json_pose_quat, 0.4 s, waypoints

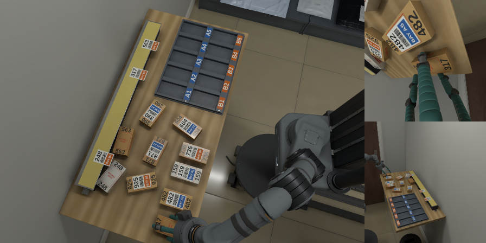R 571 396 -26, 52 -5 -85, -85 0 -52, 70. Camera 516 374 1028, 3 -34 -94, -99 -10 0
{"arm": {"position": [0.571, 0.396, -0.026], "rotation": [0.175, -0.676, 0.685, -0.208], "gripper": 0.070}}

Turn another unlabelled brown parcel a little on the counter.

{"arm": {"position": [0.571, 0.396, -0.028], "rotation": [0.174, -0.676, 0.685, -0.209], "gripper": 0.080}}
